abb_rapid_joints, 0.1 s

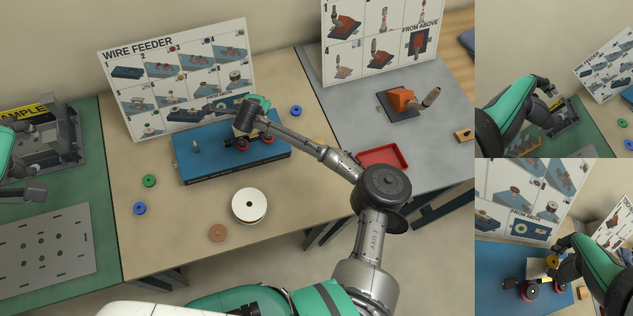R joints 77 45 -81 87 42 -74 75, 613 -252 101, -1 -1 -100, 89 -46 0, 23, tips 14 27 124, 24 65 125, 6 66 125, -10 43 56, -22 41 50. L joints 89 66 -49 126 -117 84 -131, 483 207 427, 36 -3 -93, -93 8 -36, 47, tips 15 -16 124, 24 -78 126, 7 -78 126, -10 -40 66, -22 -39 60. Torso joints 292. Camera 111 -97 986, 41 -9 -91, -28 -96 -3
T_ROB_R: MoveAbsJ [76.6,45.2,-80.9,86.7,42.0,-74.2,74.9], vmax, fine, tool0;
T_ROB_R: g_MoveTo 23.1;
T_ROB_R: Set_thumb [14.4,27.3,123.9];
T_ROB_R: Set_index [24.2,64.9,124.8];
T_ROB_R: Set_middle [5.7,65.9,125.2];
T_ROB_R: Set_ring [-9.8,43.0,56.1];
T_ROB_R: Set_little [-21.7,41.5,50.5];
T_ROB_L: MoveAbsJ [89.2,65.7,-49.4,126.0,-116.9,84.0,-130.7], vmax, fine, tool0;
T_ROB_L: g_MoveTo 47.0;
T_ROB_L: Set_thumb [15.3,-16.0,124.4];
T_ROB_L: Set_index [23.8,-78.0,125.5];
T_ROB_L: Set_middle [6.5,-77.9,125.7];
T_ROB_L: Set_ring [-9.8,-40.2,66.2];
T_ROB_L: Set_little [-21.5,-38.6,60.0];
Set_torso [291.8];

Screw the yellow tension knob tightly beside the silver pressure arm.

T_ROB_R: MoveAbsJ [76.8,45.4,-80.7,87.0,42.2,-74.5,74.7], vmax, fine, tool0;
T_ROB_R: g_MoveTo 24.1;
T_ROB_R: Set_thumb [14.5,26.6,123.8];
T_ROB_R: Set_index [24.2,65.6,124.6];
T_ROB_R: Set_middle [5.7,66.9,125.2];
T_ROB_R: Set_ring [-10.0,42.8,56.0];
T_ROB_R: Set_little [-21.0,40.7,51.1];
T_ROB_L: MoveAbsJ [86.1,63.2,-52.6,131.4,-121.2,84.9,-124.2], vmax, fine, tool0;
T_ROB_L: g_MoveTo 63.5;
T_ROB_L: Set_thumb [15.3,-7.4,124.4];
T_ROB_L: Set_index [23.7,-86.0,125.5];
T_ROB_L: Set_middle [6.5,-86.3,125.6];
T_ROB_L: Set_ring [-9.9,-40.2,65.9];
T_ROB_L: Set_little [-21.1,-39.1,59.6];
